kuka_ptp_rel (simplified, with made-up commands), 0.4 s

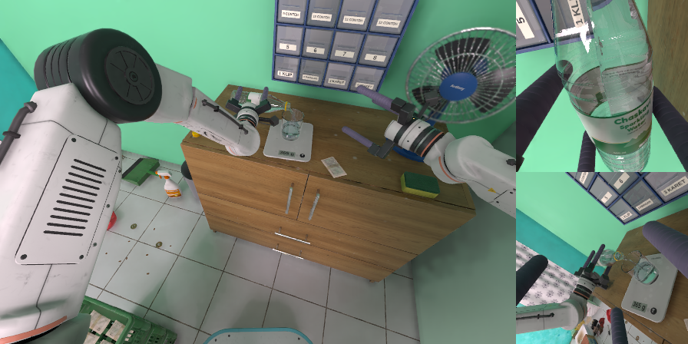R joints 154 92 22 126 -16 0 106, 639 -280 249, 82 57 -3, 57 -82 -6, 116. L joints 120 -6 23 86 -9 68 51, 865 3 150, 99 -13 -1, -1 -3 -100, 89. Torso joints 629. Camera 134 -4 583, 65 -1 -76, -1 -100 0

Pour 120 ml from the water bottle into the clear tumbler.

R: PTP_REL {A1 0.06, A2 -0.01, A3 -0.06, A4 0.00, A5 0.00, A6 0.00, A7 0.00}
L: PTP_REL {A1 0.17, A2 0.03, A3 0.05, A4 0.19, A5 0.05, A6 0.03, A7 -0.05}
L: GRIP(88.0)
